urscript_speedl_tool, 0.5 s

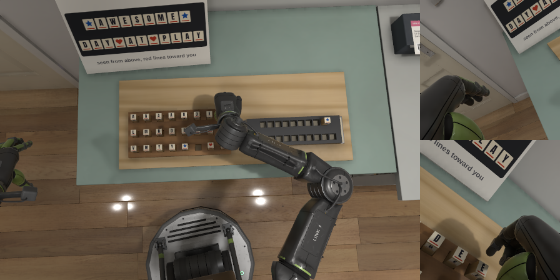R 29 981 238, 0 100 -1, -4 1 100, 19, tips 15 23 124, 15 71 126, 7 43 74, -10 41 66, -21 39 60. L -460 817 60, 0 100 0, 20 0 -98, 96, tips 15 12 123, 21 -106 124, 4 -106 125, -13 -107 122, -28 -104 102. Base. Camera 1060, -1 99 15, 100 1 0

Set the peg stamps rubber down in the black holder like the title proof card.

speedl(in_tool([-0.002, 0.002, 0.000, 0.00, 0.00, 0.00]), a=5) # right
rq_move(204) # right
set_thumb([0.000, 0.000, 0.000]) # right
set_index([0.000, 0.000, 0.000]) # right
set_middle([0.000, 0.000, 0.000]) # right
set_ring([0.000, 0.000, 0.000]) # right
set_little([0.000, 0.000, 0.000]) # right
speedl(in_tool([0.000, 0.000, 0.000, 0.00, 0.00, 0.00]), a=5) # left
rq_move(0) # left
set_thumb([0.000, 0.000, 0.000]) # left
set_index([0.000, 0.000, 0.000]) # left
set_middle([0.000, 0.000, 0.000]) # left
set_ring([0.000, 0.000, 0.000]) # left
set_little([0.000, 0.000, 0.000]) # left
set_base([0.000, 0.000, 0.000])
